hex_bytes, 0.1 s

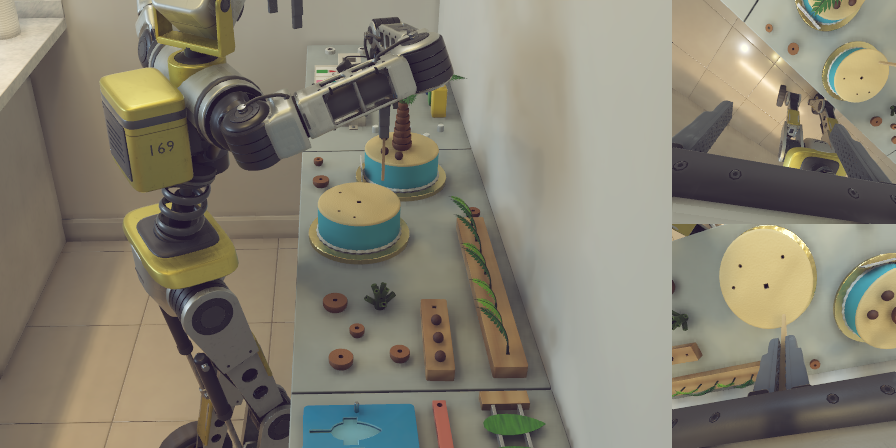R 92 755 1547, 0 100 -1, 0 1 100, 6. L -117 566 1731, 0 100 0, 48 0 -88, 110. Base. Camera 1001, -1 54 84, 100 1 0

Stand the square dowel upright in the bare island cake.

8217ED81A800800800F1F800800800800800800000800800800
